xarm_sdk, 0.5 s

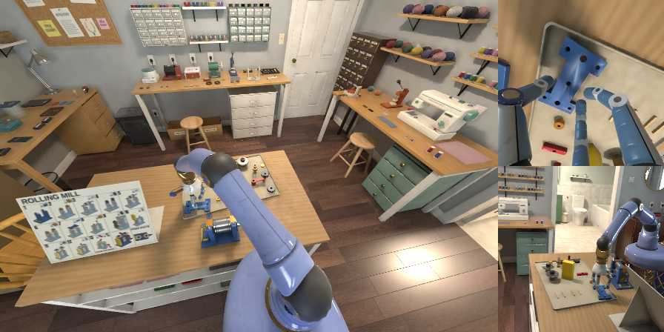R 544 321 42, -1 0 -100, 100 -4 -1, 38, tips 0 -54 147, 12 7 147, -12 7 147. Base. Camera 20 137 784, 69 -12 -72, -17 -98 0
arm.set_servo_cartesian([544.4, 321.2, 42.5, -179.6, 0.1, 87.5])
arm.set_gripper_position(228)
arm.move_thumb(0.0, -54.2, 146.5)
arm.move_index(11.6, 6.7, 146.7)
arm.move_middle(-11.7, 6.8, 146.7)
base.move(0.0, 0.0, 0.0)

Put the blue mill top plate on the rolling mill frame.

arm.set_servo_cartesian([541.6, 320.8, 17.5, -179.8, 0.0, 87.4])
arm.set_gripper_position(229)
arm.move_thumb(0.0, -54.6, 147.2)
arm.move_index(11.4, 7.0, 146.7)
arm.move_middle(-11.6, 7.1, 146.6)
base.move(0.0, -0.2, 0.0)
